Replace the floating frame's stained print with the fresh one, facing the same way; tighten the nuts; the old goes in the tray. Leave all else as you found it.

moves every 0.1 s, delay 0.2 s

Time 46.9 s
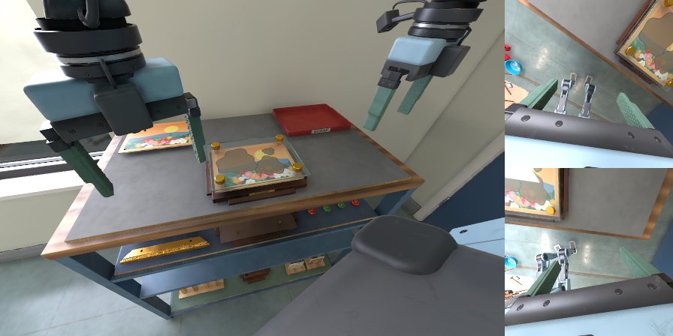C542 R560545334500600500585500553110e621503287 L463545300501600500584499554110e409504246 E467542

hold
B504498495
B513492483
B526485468
B537478454
B545472443
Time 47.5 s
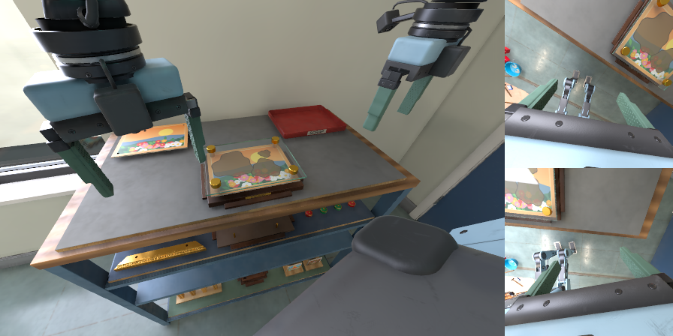C542 R561544334500600501585499553110e620503288 L463545300501600500584499554110e409504245 E467542

B549470438
B549470438
B545472441
B538476450
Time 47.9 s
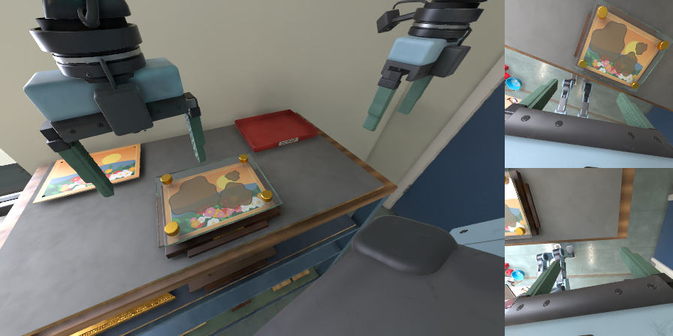C542 R560545334500600500585500553110e619503287 L463545300501600500584499554110e409504240 E467542

B529482463
B516490479
hold
hold
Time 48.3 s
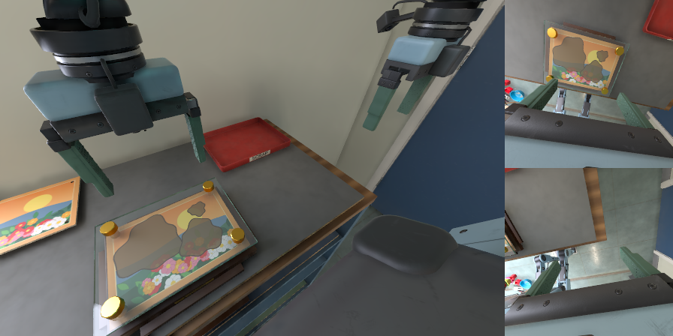C542 R560545334500600500585500553110e620503286 L463546300501600499584500554110e409504244 E467543

hold
hold
hold
hold
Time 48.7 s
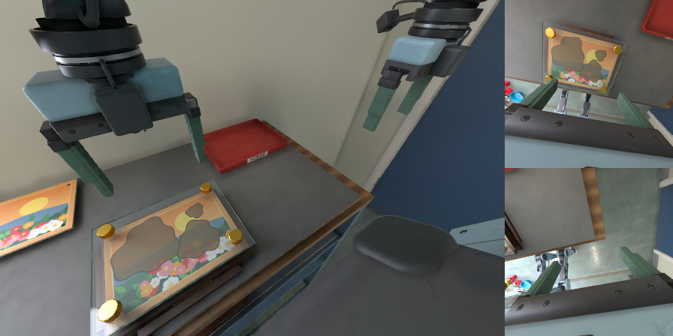C542 R560545334500600500585500553110e621503288 L463545300501600500584499554110e409504247 E467542

hold
E501500
E514501
E542502
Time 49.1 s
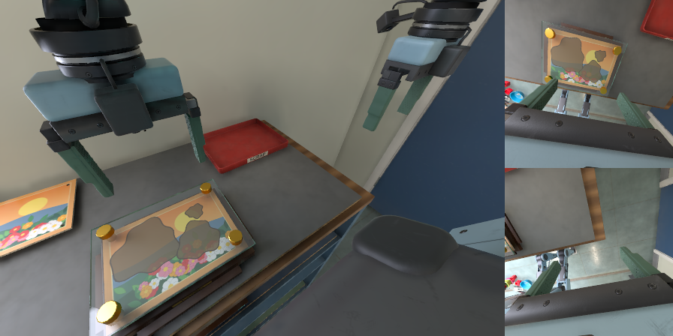C542 R560545334500600500585500553110e621503288 L463545300501600500584499554110e409504247 E467542

E574504
E597505
E603505
E587504
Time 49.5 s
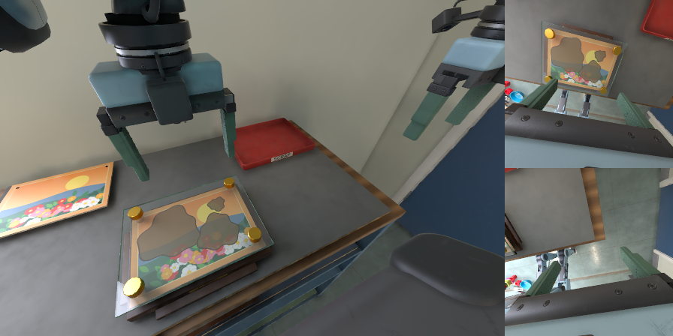C543 R579544319500600500594500535110e629503262 L477545305501600500593499536110e414504263 E479543

E555502
hold
hold
hold
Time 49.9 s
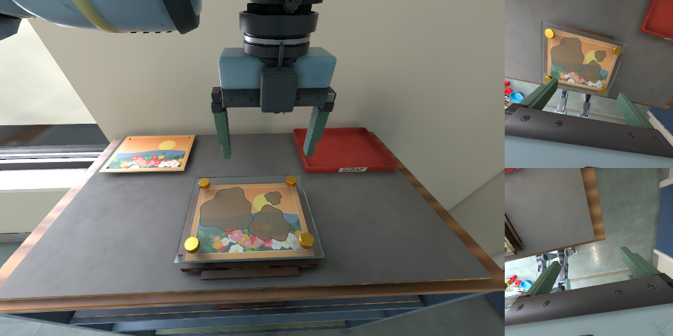C544 R603544285500600500600500501110e631503214 L503545307501600499600499502110e429504290 E499544

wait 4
L501500500
L502501498499500499500
L505501496498500497500
L508502495497500495500e499500500
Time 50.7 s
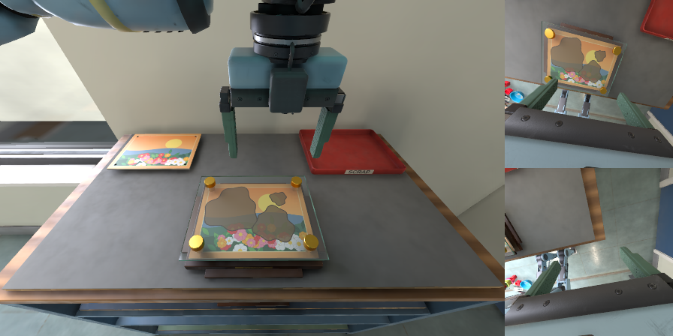C544 R604544284500600500600500499110e630503212 L504545307501600499600499500110e430504291 E500544

L511502493496500494500e499500500
L513502491495500493500e499502501
L516502489494500491500e498502501
L518501487492500489500e498502501
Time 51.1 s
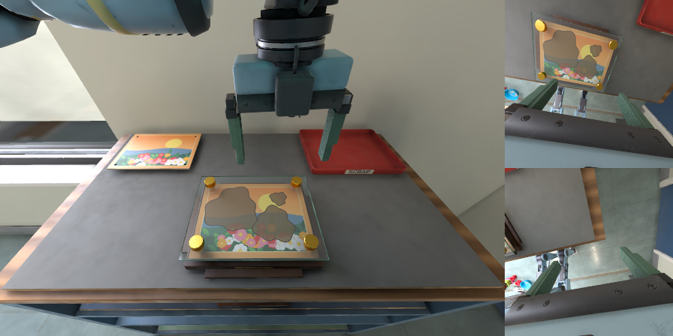C544 R604544284500600500600500499110e630503212 L507546305507600495600493500110e430504291 E500544

L520499485491499488500e498502501
L522498484490498487500e498503502
L524496484490498486500e498503502
L526493484489497485500e498504502
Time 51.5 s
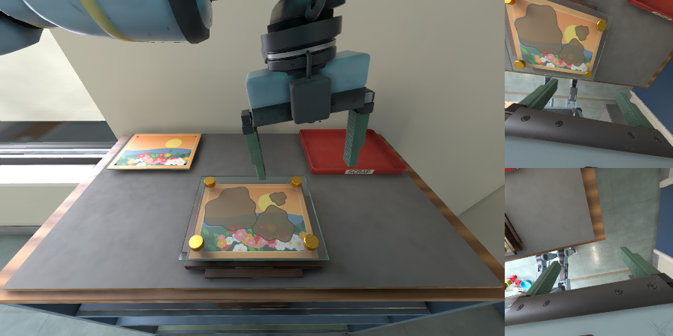C544 R604544283500600500600500499110e630502212 L515546299523596484597477502110e429505292 E500544

L527490483487495484500e498504502
L528486484486494483500e497504502
L529483486485493483500e496505502
L528480489484491482500e497506503
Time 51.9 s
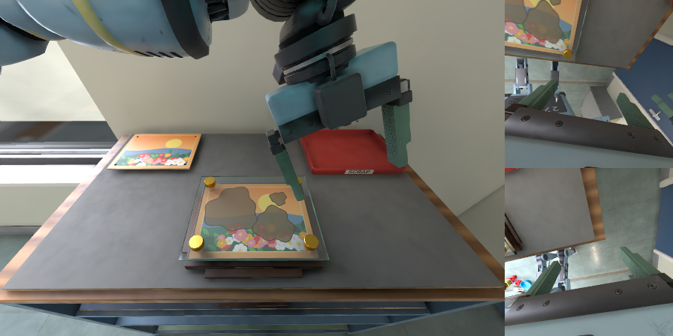C544 R604544284500600500600500499110e630503212 L527543292544585470590458513110e428507293 E500544

L528477492483489482500e497506503
L526474497482488482500e496505502
L525473502481486483500e497507503
L523473509481484484500e496507503
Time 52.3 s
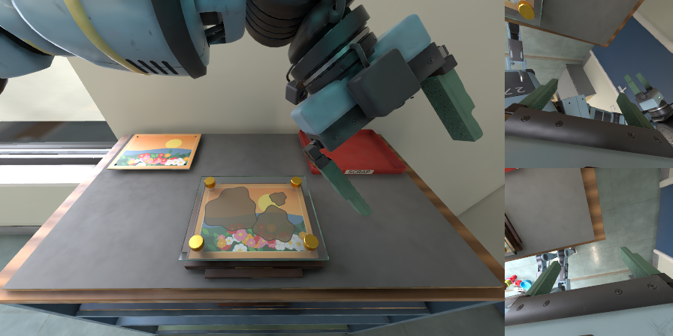C544 R604544284500600500600500499110e630503212 L539534287569561460573442536110e427509294 E500544

L520473516480482484500e496505502
L517475522479481485500e495506502
L513479529479479487500e496508503
L509484535479477489500e496508503
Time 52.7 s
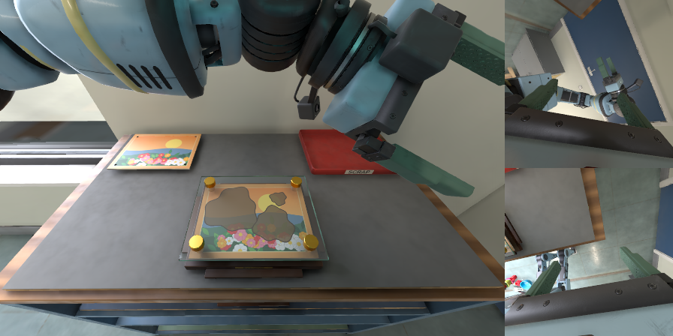C544 R604544284500600500600500499110e630503212 L550522290589529465545443568110e425511294 E500544

L505490540478476491500e496508503
L500495544478475492500e496506502
L495499547477474494500
L489499549474473495500
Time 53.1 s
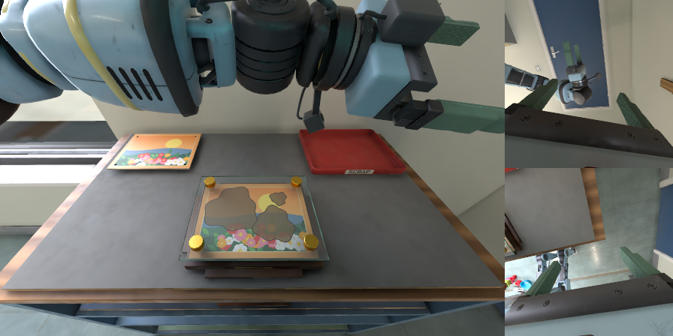C544 R604544284500600500600500499110e630503212 L554515305600506492509466593110e424514296 E500544

L484497549472472494500e496499499
L479499546471472495500e496499499
L475504541470473496500e497496498
L471511535470473497500e497494497
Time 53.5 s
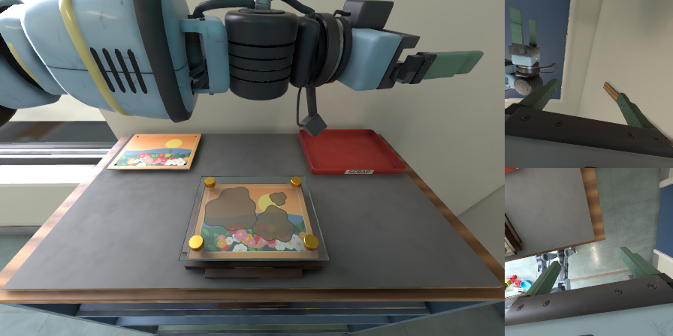C544 R604544284500600500600500499110e630503212 L550514326595502531469505595110e422515296 E500544

L468518529471474499500e498496498
L465523522471475500500e496497498
L462527517471475501500e495498498
L458533513470475501500e494503500
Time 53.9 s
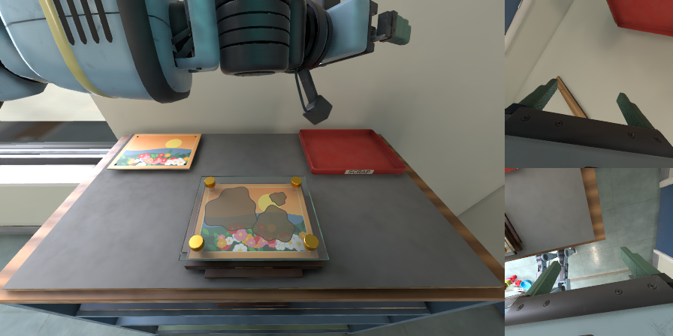C544 R604544284500600500600500499110e630503212 L537518342576520561437545563110e420513295 E500544

L454536510470475500500e490507501
L453537506471476501500e489510502
L454537499471477502500e489512502
L456535492473478502500e490510501
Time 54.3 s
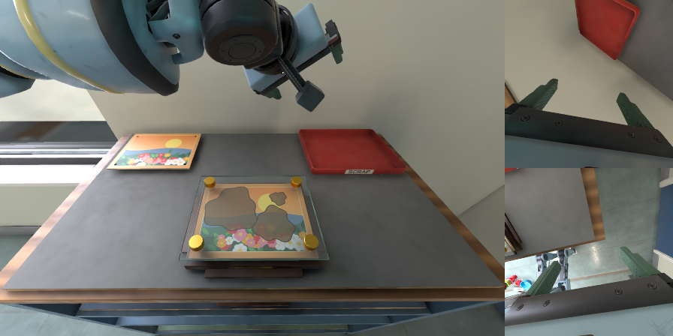C544 R604544283500600500600500499110e630502212 L519532348551551569423563511110e417514295 E500544

L459532487475481503500e490510501
L462526484476483504500e491510501
L464523481477485505500e492510501
L468520480479487506500e493511501
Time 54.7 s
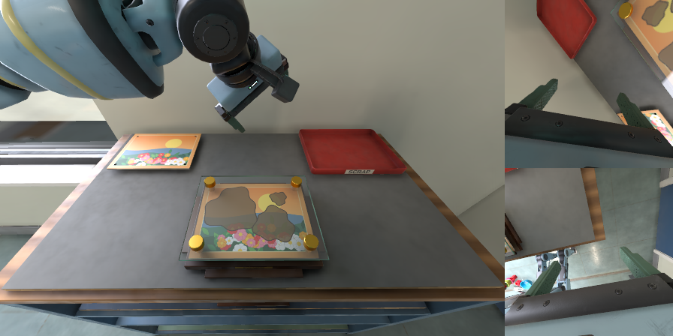C544 R604544284500600500600500499110e630503212 L500548346529579554426554461110e411519295 E500544

L471516480481488506500
L474512480483489505500
L477509481485491505500e495506500
L479507483487493505500e494508500
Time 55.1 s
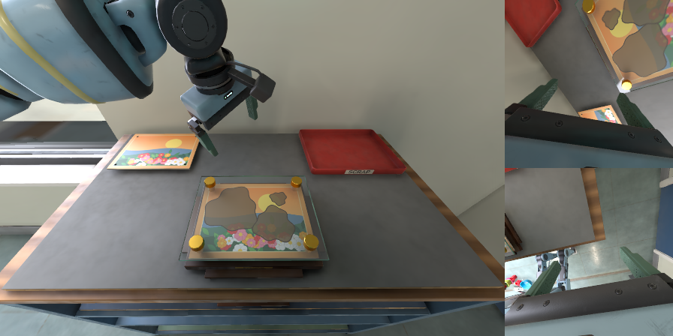C544 R604544283500600500600500499110e630503212 L485557337513595529434531432110e408524295 E500544

L483505485489495504500e496505500
L485504487490496504500e495504499
L488503489492496503500e497505500
L491501492494497503500
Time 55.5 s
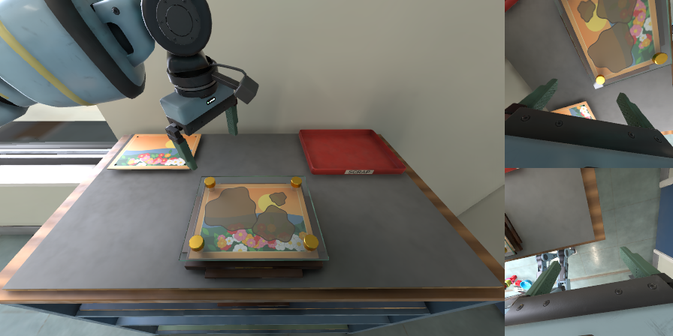C544 R604544284500600500600500499110e630503212 L476560329505599511441511420110e405526295 E500544

L494500494496498502500
L497500497498499501500
hold
hold
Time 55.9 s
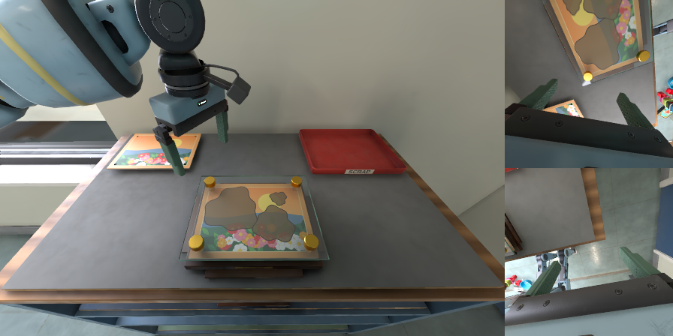C544 R604544283500600500600500499110e630502212 L472561325500600501444501417110e404527295 E500544

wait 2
R500501500500500501500
R501503499500501502500
R502505499501502503500
R502507499501502504500
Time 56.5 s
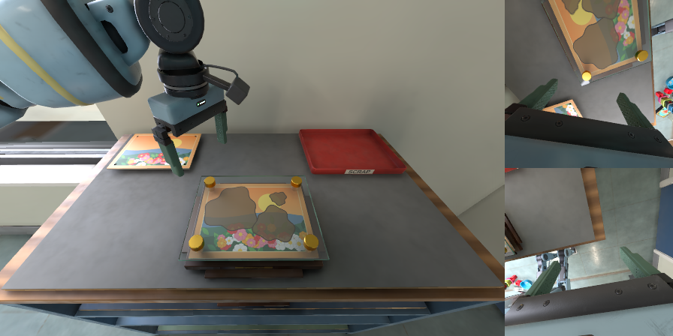C544 R604544283500600500600500499110e630503212 L471561325500600500444500417110e404527295 E500544

R501509499501502506500e510518498 L500500499
R500512500501503507500e512523499
R498514501501503508500e511526501
R496515502501502509500e511529503
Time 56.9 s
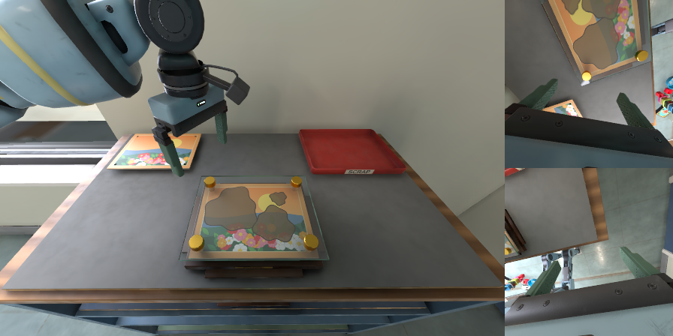C544 R605547283493600502600507496110e634509211 L471561325500600500444500417110e404527295 E500544

R493516503501501510500e511532505
R489517506500501510500e511534509
R484518508500499510500e509535516
R479517510500498510500e507535520
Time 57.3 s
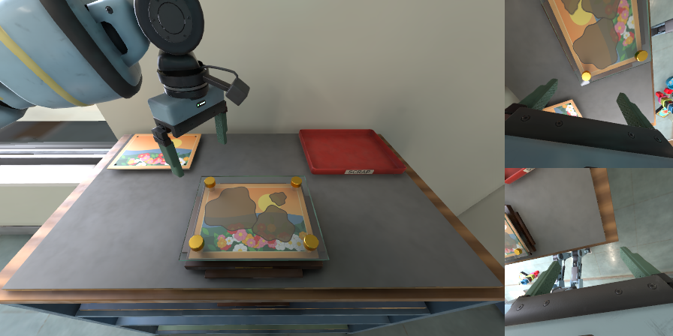C544 R603554284480598504598521493110e639521212 L471561325500600500444500417110e404527295 E500544

R474516511500497510500e505535524
R470514513500495510500
R465511514499493509500e499532535 Le500500499
R460508513499492507500e496528540
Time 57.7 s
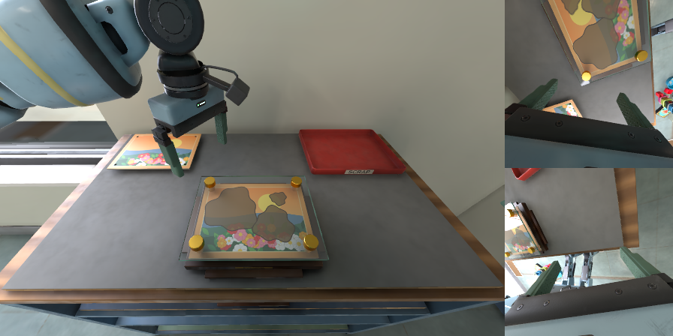C544 R594561288465593503593536495110e642537220 L471561325500600500444500417110e404527295 E500544

R456505513500491505500e491521544
R454502511500490503500e489515544
R453499508500489501500e485508546
R453497506501488499500e482502546
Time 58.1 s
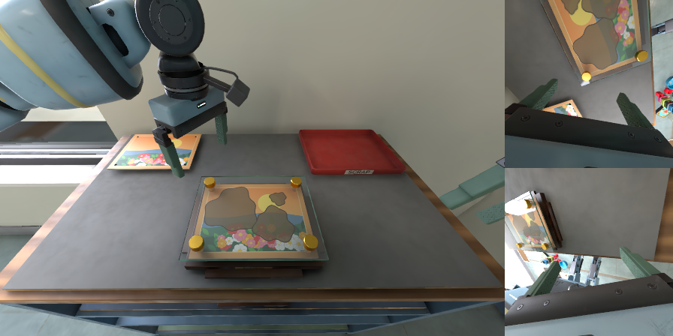C544 R577565294454589497589546506110e640549237 L471562325500600500444500417110e404528295 E500544

R453495503502488497500e479495545
R455494500502488495500e476489544
R457495498503489494500e474485541
R461495496503489492500e474482537
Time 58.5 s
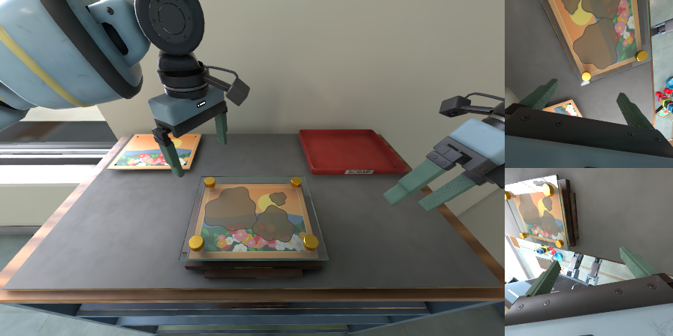C544 R556564296457590490587544522110e632551258 L471562325500600500444500417110e404528295 E500544

R465495494504490491500e472477533
R469496493505491491500e473475527
R473498493505492490500e472474524
R477498493505494490500e474475519
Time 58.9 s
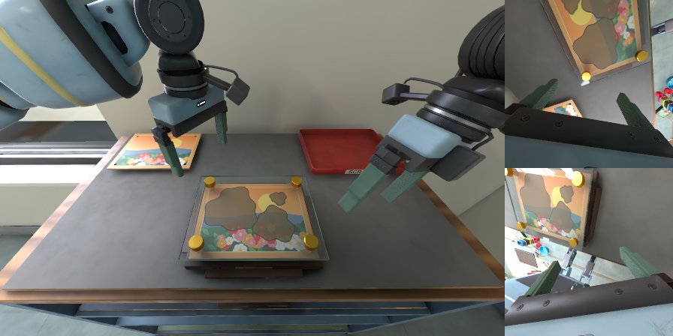C544 R539561295470595488586532539110e620542275 L471561325500600500444500417110e404528295 E500544

R481499493505495491500e476474514
R485500494505495491500e479477511
R488500495504496492500e480480509
R490501496504497493500e483484507
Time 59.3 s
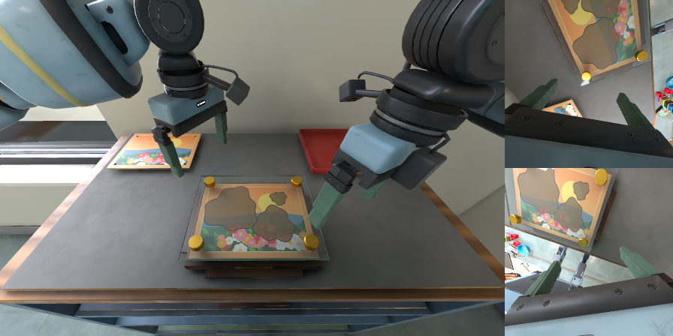C544 R529561291486599493586516549110e609530284 L471561325500600500444500417110e404528295 E500544

R493500497503498494500e487485504
R495500498502499496500e490488502
R497500499502499498500
R499500499501499499500
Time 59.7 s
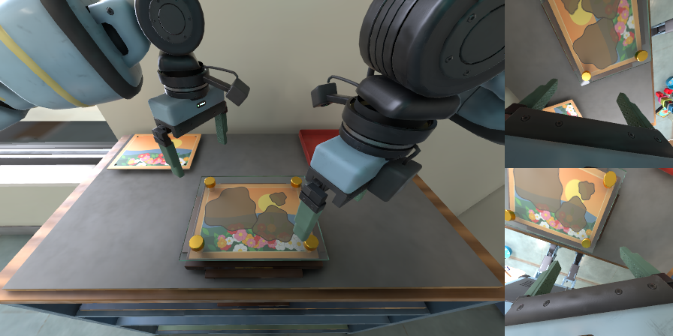C544 R524561289498600498584503554110e601523287 L471561325500600500444500417110e404528295 E500544

hold
hold
R498514499500501500460 L499515500500500500460e496498498
R496529499500501500460 L497529500499501500460e493503498
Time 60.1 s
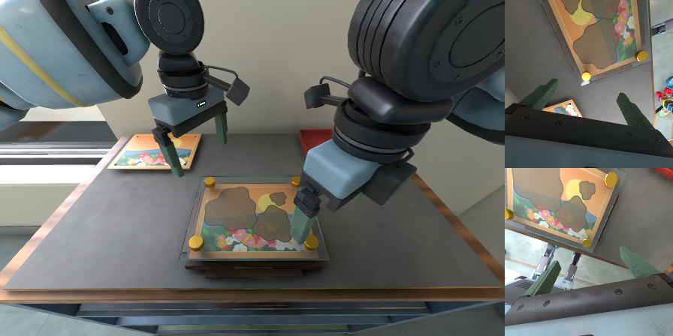C544 R523561289500600500583500555110e599521287 L471561325500600500444500417110e404528295 E500544

R497534499500501500460 L497533500499501500460e494511500
R499530500500501500460 L499530500500500500460e495515501
R500518499500500500466 L500518499500500500460e498509501
hold
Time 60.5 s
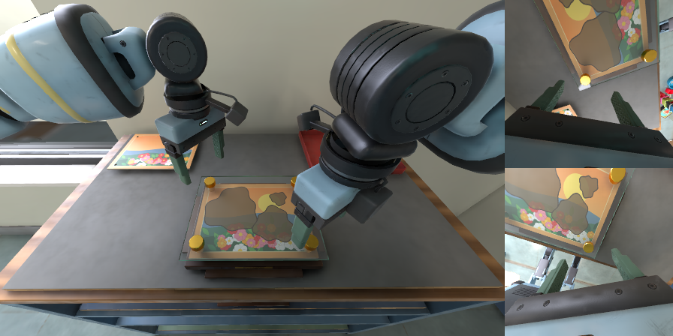C544 R522571289500600500584500554074e599526289 L471571325500600500444500417080e402529295 E500544

R500500500
hold
hold
R501503500 L502503504
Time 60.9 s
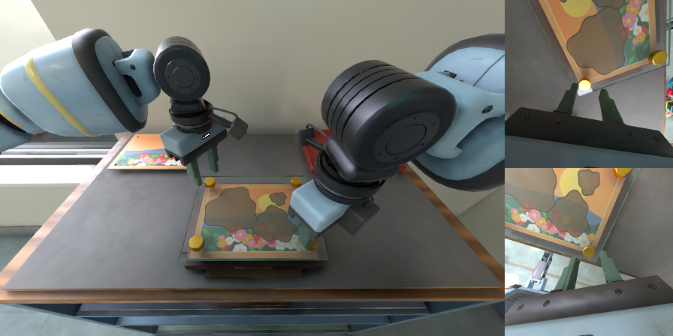C544 R522576289500600500584500554040e599528290 L471576325500600500444500417040e401532295 E500544

R501507499 L503508506
R500514499 L503514504
R500518500 L501516502
R500516500 L500514500
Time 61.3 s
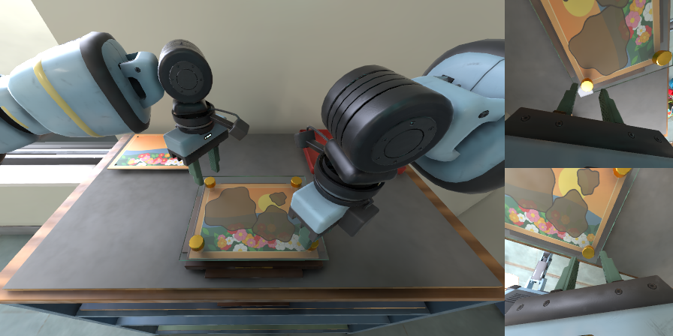C544 R522577288500600500584500554040e599529290 L471578326500600500444499417040e402533295 E500544

R500511500 L500509500
R500505500 L500504500
hold
hold
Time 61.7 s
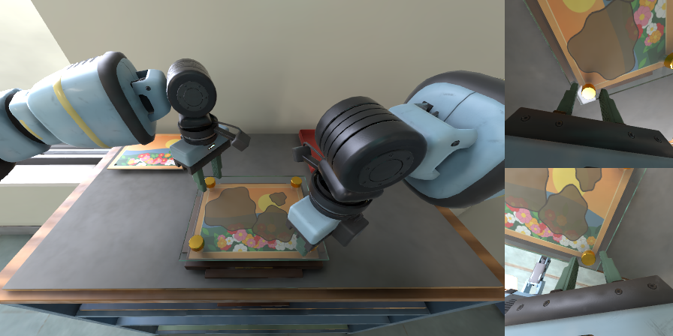C544 R522584288500600500584500554040e599533290 L472583327500600500444499417040e402536296 E500544

hold
R500500500500500499475 L500500500500500499475
hold
hold
hold
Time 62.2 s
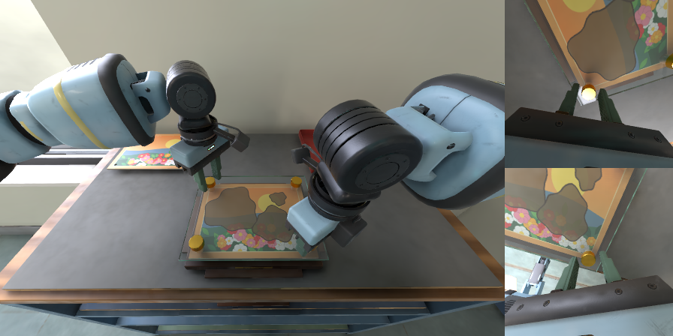C544 R522584288500600500584500554032e599533290 L472584327500600500444500417029e402536296 E500544

hold
hold
R500500500500495500500 L500500500500496500500
R500500500500488500500 L500500500501488500500
R500500500500478500500 L500500500501478501500
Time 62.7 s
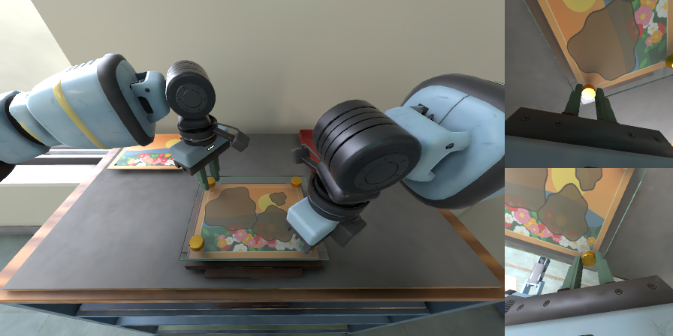C544 R522584288501600500584500555025e599533290 L472584327501600500444500417025e402536296 E500544

R500500500500468500500 L500500500501468500500e501496500
R500500500500459500500 L500500500501459500500
R500500500499449500500e500504500 L500500500501451500500e500495500
R500500500499443500500 L500500500501446500500
